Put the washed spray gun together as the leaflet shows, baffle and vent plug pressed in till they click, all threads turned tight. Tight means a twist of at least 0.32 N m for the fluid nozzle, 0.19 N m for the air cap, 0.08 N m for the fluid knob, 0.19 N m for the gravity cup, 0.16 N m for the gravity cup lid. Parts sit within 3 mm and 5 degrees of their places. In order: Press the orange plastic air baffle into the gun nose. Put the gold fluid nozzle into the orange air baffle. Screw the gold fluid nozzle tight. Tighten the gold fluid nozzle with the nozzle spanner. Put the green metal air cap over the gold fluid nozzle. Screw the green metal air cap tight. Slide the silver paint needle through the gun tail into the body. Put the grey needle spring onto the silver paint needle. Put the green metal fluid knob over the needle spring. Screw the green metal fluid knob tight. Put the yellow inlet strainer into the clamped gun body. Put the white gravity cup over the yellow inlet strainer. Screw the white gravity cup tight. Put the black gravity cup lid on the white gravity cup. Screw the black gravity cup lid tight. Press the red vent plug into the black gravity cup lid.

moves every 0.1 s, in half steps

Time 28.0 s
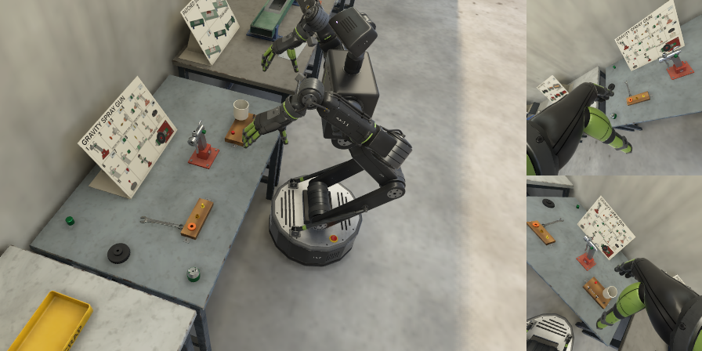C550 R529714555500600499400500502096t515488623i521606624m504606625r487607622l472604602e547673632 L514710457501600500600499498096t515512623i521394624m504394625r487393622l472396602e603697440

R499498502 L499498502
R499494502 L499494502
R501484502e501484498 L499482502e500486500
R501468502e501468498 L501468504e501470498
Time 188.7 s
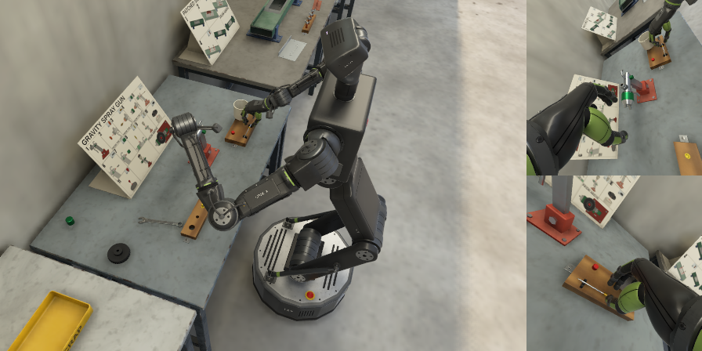C550 R502803578485599505406484531017t515531624i524563626m506563626r490540566l479539560e594744612 L448753493489599504511505401062t515492624i524415626m507414625r490460566l479461560e486745413

R501498498 L501498496
hold
hold
R500504500
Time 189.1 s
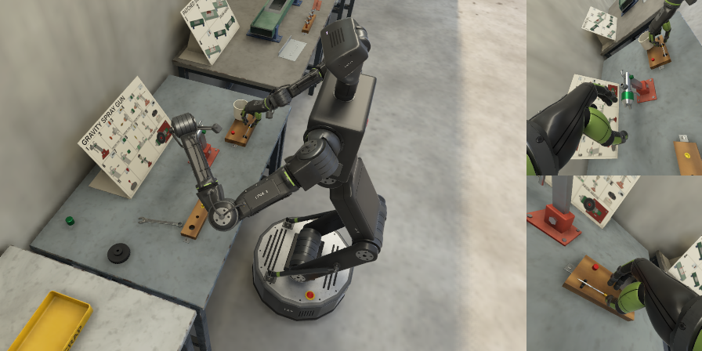C550 R502803578485599505406484531017t515531624i524563626m506563626r490540566l479539560e594744612 L448753493489599504510505401062t515492624i524415626m507414625r490460566l479461560e486745413

R498512501
R496522501
R498526499
R501524498e495508496
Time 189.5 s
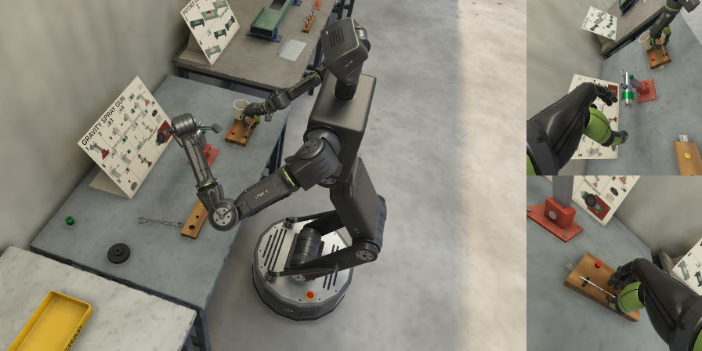C550 R501808578485599505406484531017t515531624i524563626m506563626r490540566l479539560e594747611 L448753493489599504511505401062t515492624i524415626m507414625r490460566l479461560e486745413

R500516500
R501506498
R502502499
hold
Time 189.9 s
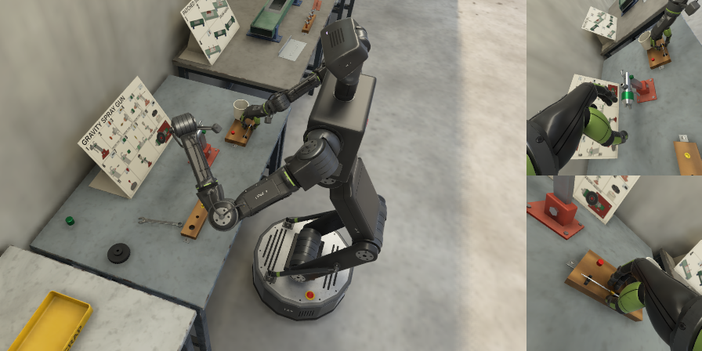C550 R501811578485599505406484531017t515531624i524563626m506563626r490540566l479539560e593747610 L448753493489599504511505401062t515492624i524415626m507414625r490460566l479461560e486745413

hold
Rt500505500i500494500m500495500
hold
Rt500505500i499494500m500494500
Rt500500499i499494500m500494500
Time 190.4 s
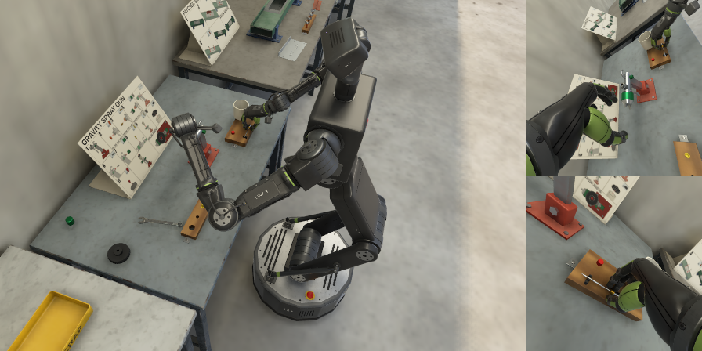C550 R501810578485599505406484531010t515533625i524557626m506558626r490540566l479539560e593747610 L448753493489599504510505401062t515492624i524415626m507414625r490460566l479461560e486745413

Ri500494500m500494500
Rt500499500i500494500m500494500
Rt501506499i500498499m500499499r500500499l500500499
Rt501510498i499499498m500499498r500500497l500500497
